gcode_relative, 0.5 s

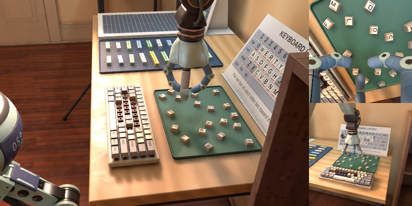R 470 19 69, 0 0 -100, 68 -73 0, 30, tips 0 -23 133, 20 11 132, -20 11 133. Base. Camera 325 -637 480, 8 83 -55, 100 -9 1

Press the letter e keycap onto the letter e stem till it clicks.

G91 G1 X77.3 Y-37.5 Z-35.1 A-0.1 B0.2 C23.4 S29.8
